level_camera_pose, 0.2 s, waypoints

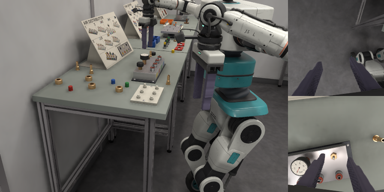R 29 404 1539, 0 100 -1, 55 1 83, 55. L 186 361 734, 0 100 0, -15 0 99, 68. Base. Camera 1390, 1 43 90, 100 -2 0
R507601635500600499555501583055 L547590434500600500485500599068 B500500500

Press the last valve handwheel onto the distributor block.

R510602647500600500555500583055
